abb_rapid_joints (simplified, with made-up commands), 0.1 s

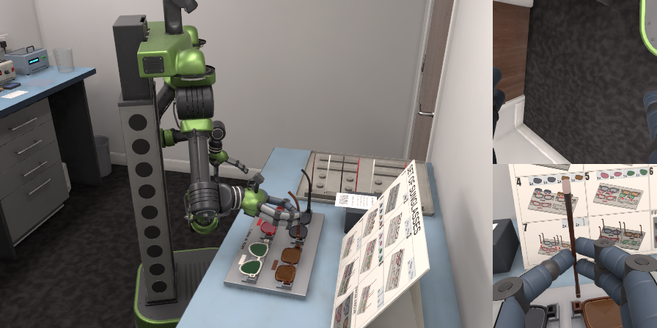R joints 90 21 115 91 -105 51, 305 -703 1023, 85 -49 -19, -49 -87 4, 0, tips 0 -9 145, 12 7 146, -12 7 147. L joints -3 -46 143 0 -104 -12, 234 192 671, 51 -16 -84, -82 20 -53, 126, tips 0 75 145, 12 -74 147, -12 -74 147. Torso joints 441. Base. Camera 52 -1649 1652, 12 89 -44, 99 -14 -2
T_ROB_R: MoveAbsJ [90.0,21.1,115.3,91.1,-104.7,51.0], v10, fine, tool0;
T_ROB_R: g_MoveTo 0.0;
T_ROB_R: Set_thumb [0.0,-8.9,145.2];
T_ROB_R: Set_index [11.5,7.4,146.1];
T_ROB_R: Set_middle [-11.5,7.2,146.8];
T_ROB_L: MoveAbsJ [-3.3,-46.5,142.6,0.4,-104.0,-11.6], v10, fine, tool0;
T_ROB_L: g_MoveTo 126.1;
T_ROB_L: Set_thumb [0.0,75.2,145.4];
T_ROB_L: Set_index [11.5,-74.1,146.5];
T_ROB_L: Set_middle [-11.5,-74.1,146.5];
Set_torso [441.4];
Set_base [0.0,0.0,0.0];

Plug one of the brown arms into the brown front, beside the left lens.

T_ROB_R: MoveAbsJ [90.0,20.9,115.2,91.0,-104.8,50.9], v10, fine, tool0;
T_ROB_R: Set_thumb [0.0,-0.1,141.1];
T_ROB_R: Set_index [11.5,0.0,142.6];
T_ROB_R: Set_middle [-11.5,-0.2,143.7];
Set_base [0.0,-0.1,0.0];
